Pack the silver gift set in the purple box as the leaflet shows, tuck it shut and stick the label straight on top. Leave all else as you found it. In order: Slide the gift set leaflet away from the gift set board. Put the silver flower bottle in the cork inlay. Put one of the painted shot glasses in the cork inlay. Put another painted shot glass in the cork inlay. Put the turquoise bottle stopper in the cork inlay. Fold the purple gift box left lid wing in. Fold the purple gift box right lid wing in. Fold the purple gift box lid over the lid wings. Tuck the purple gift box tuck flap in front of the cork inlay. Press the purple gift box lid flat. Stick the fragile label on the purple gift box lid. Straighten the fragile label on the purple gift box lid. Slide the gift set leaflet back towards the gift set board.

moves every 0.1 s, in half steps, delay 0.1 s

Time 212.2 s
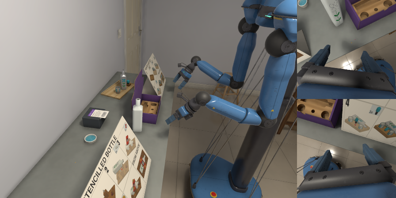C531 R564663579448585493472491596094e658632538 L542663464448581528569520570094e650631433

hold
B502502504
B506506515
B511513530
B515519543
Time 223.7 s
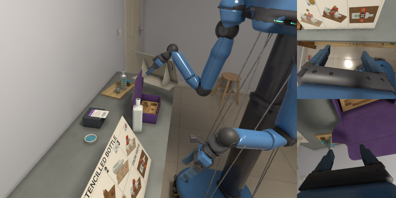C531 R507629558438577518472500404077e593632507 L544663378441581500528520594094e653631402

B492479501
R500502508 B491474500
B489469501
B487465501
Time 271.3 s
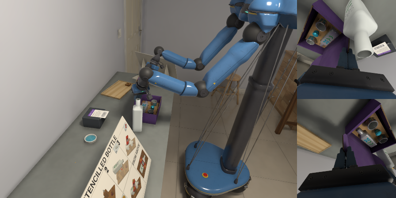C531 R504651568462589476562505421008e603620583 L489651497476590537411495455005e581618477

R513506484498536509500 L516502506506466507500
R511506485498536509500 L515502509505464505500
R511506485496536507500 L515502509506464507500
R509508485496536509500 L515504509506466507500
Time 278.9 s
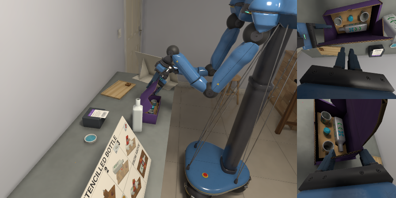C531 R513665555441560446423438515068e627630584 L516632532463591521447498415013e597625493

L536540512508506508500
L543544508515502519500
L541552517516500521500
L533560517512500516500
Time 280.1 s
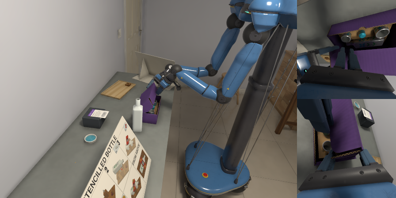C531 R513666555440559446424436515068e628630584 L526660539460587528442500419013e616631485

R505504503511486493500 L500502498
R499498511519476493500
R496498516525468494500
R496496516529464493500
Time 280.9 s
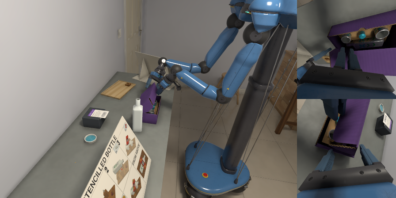C531 R513665559467579448423445466077e612624586 L526661539461588528442500419013e616631485

R499496515530464495500 L505516497497500497500
R500498510527466493500 L507518496497500495500
R506504507521472495500 L509524496496500491500
R509508504514482497500 L509530496494500491500
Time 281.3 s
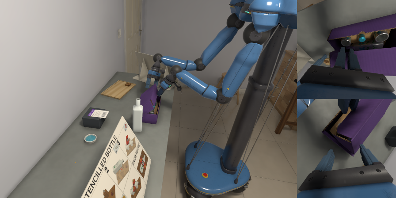C531 R513665562483590460435459435077e602619584 L528664539464590526442499419013e616631486

R515514501 L509536496491498490500
R512512497 L507530496494498491500
hold
hold
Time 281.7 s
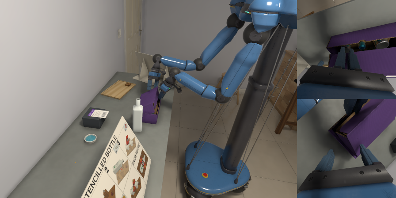C531 R516667562487592464440464428077e603619584 L530670538470593521442500418013e615631486

R500502500502500500500
hold
hold
R504504499 L500510500498500499500
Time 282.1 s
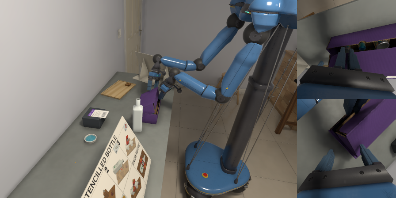C531 R516667562488593465440465428077e603619584 L530670538470593521442500419013e615631486

R508510498 L502520500497500495500
R510516498 L502526500497498495500
R510520498 L502524500
R510522500 L507512494500500498500
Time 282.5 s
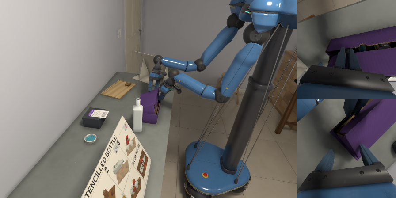C531 R518670562488593465440465428077e605621583 L531674538473594519443500418013e615631487

R510524500 L514494490
R512526499 L517480485
R510526500 L517476485
R508524498 L521478484
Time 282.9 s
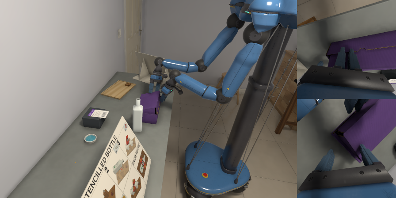C531 R519674562487592464440464428077e607622583 L534673536474595519442500418013e618631485

R506522499 L521478486
R504522499 L523480484
R504520499 L521480484
R502518500 L517482487
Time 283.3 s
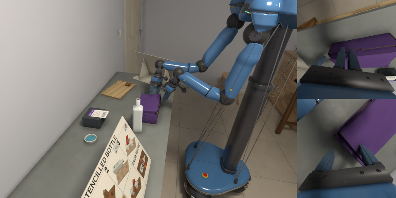C531 R520677562487593464440464428077e608622583 L539669533473595519442500418013e621632483

R502516500 L514486490
R502512500 L509492494
hold
hold
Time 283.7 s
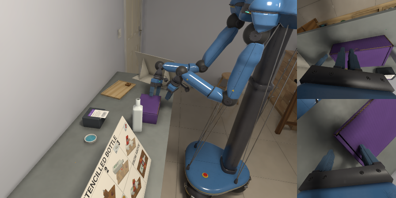C531 R520680561487593464441464428077e608622583 L542666531473595519442500418013e624632481

hold
hold
hold
L498500500
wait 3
R502472500
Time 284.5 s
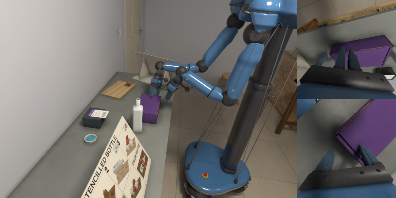C531 R520680561487593465441464428077e608622583 L542666531474595519442500418013e624632481

R500438498500496500500
R487414491502482510500 L500500500
R478406479503466520500
R469398466505450528500
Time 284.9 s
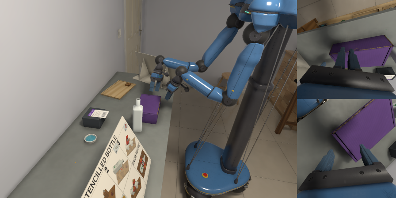C531 R518663559484592464454461420077e606621583 L542666531474595519442500418013e624632481

R464398462505444530460
R467412465503450528460
R473434474501462522460
R486462485501478512500 L500500500
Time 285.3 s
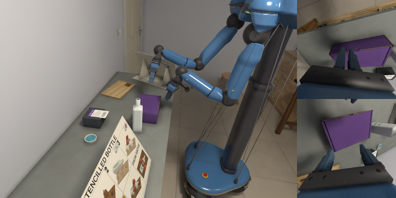C531 R511645552480590460491458410077e600618581 L541666531474595519442500418013e624632481

R497486495
R500500500500500500460
R500500500500500500460
R500500500500500500466
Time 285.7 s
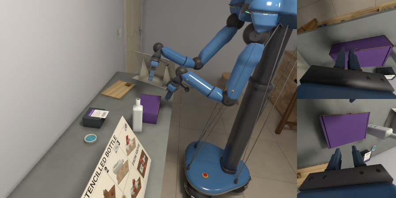C531 R510642551480589460498458409019e597616580 L542666531474595519442500418013e624632481

hold
hold
hold
B502498500
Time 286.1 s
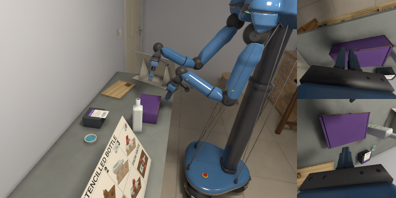C531 R510642551480589460498458409000e597616580 L541666531474595519442500418013e624632481

B507494500
B514487500
B520481500
B526476500
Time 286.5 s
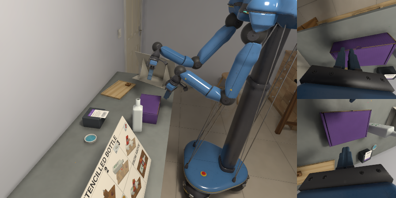C531 R506642556479589460498459409000e593616586 L537666536473594519442500418013e619632487

B529473500
B531471500
B530472500
B528475500
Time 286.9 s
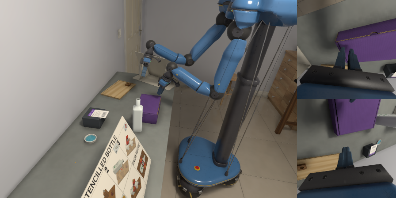C531 R496642571480589460498458409000e585616597 L527666550474595519442500418013e611632498

B523478500
B518483500
B511490500
hold
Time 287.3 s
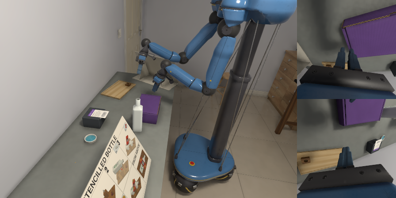C531 R488642581480589459498458409000e576616609 L519666561474595518442500418013e602632510

hold
hold
hold
hold
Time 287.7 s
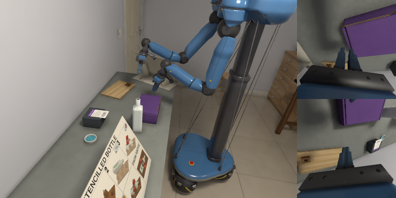C531 R488642580479589460498459409000e575616610 L520666560473595519442500418013e602632511

hold
hold
hold
hold
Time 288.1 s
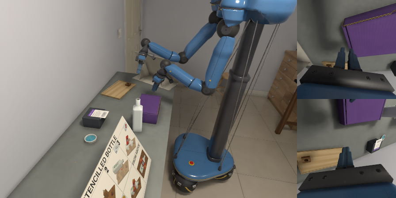C531 R488642581480589460498458409000e575616610 L519666561474595519442500418013e602632511

L473498476512480505518
L443500454521458511500
L425500438528444514500
L414498429533438517500
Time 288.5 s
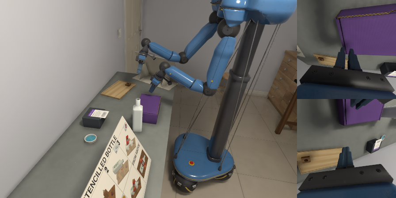C531 R488642581479589460498458409000e575616610 L511666554464591522460507408015e603632510

L411498423535434518500
L412498421535434518500
L410498419535432518500
L410500419533432518500
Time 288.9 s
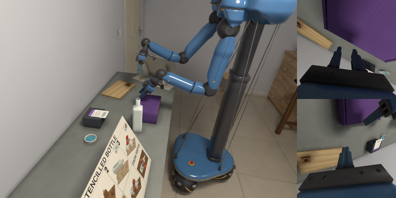C531 R488642581479589460498458409000e575616610 L489666535440577521512534407031e602632508

L412500419533434518500
L414502418535434518500
L415502416535432518500
L419504415535432518500
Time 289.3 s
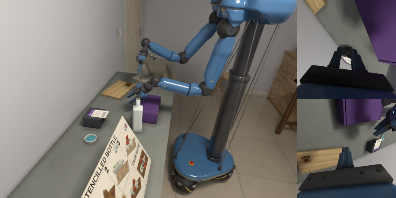C531 R488642581479589460498458409000e575616610 L470666517424565505547560435031e594631508

L422506416536434520500
L426506417536436520500
L438506425533442517500
L453506437526454514500
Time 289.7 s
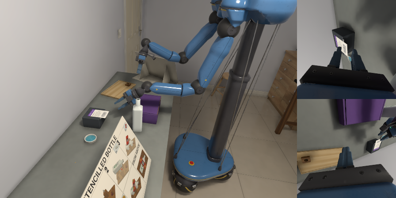C531 R488642581479589460498458409000e575616610 L455668501419556485558577475031e584629508

L475504465515474509500
L493500487505490503500
hold
hold
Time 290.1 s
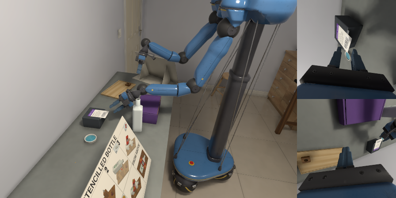C531 R488642581480589460498458409000e575616610 L450669494419554477557582492031e577627507

hold
hold
L485512506
L471524509
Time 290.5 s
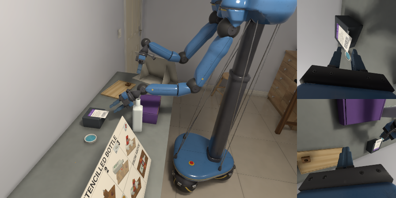C531 R488642581479589460498458409000e575616610 L449670495419554477557582492031e576627508

L471524509
L473520507
L474520504
L476516504500500500468
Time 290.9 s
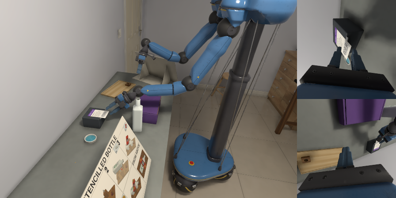C531 R488642581480589460498458409000e575616610 L443674496419554477557582492031e570624508

L484500504
L490484502
L496486501
hold
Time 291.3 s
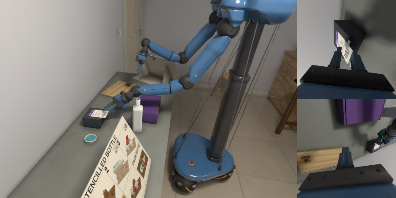C531 R488642581480589460498458409000e575616610 L440674496419554477557582492023e565622508

hold
hold
hold
hold
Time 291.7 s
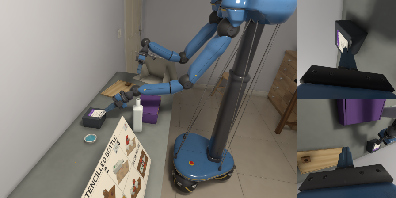C531 R488642581479589460498458409000e575616610 L440673497419553477556582492000e565622508

hold
L498482500
L494462500
L488448501
